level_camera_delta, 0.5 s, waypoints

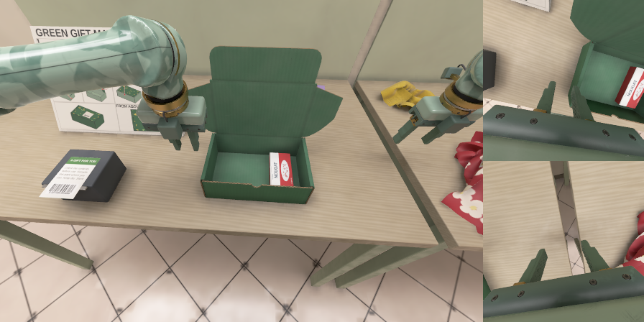R 445 356 378, 1 98 18, 100 -1 -4, 64. L -123 316 316, -1 99 17, 100 1 -4, 30. Base. Camera 1228, 0 76 65, 100 0 0

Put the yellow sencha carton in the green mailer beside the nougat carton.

R500501500500500500500 L500500501 B533487561
